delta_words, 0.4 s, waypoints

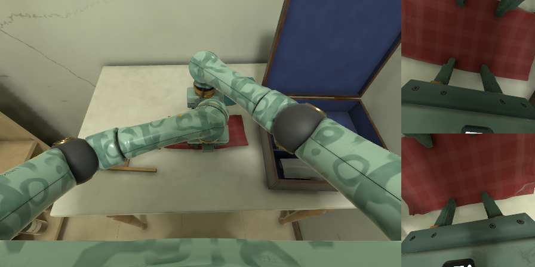R 14 552 415, 0 100 -5, -100 0 -3, 56. L 19 551 303, -1 97 23, 100 0 3, 56. Base. Head 0 58. Camera 566, 0 85 53, 100 0 0

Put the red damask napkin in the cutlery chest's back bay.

R down 2 away 1 tipaway 0 close 4 L down 2 tipaway 0 close 4 B500500500
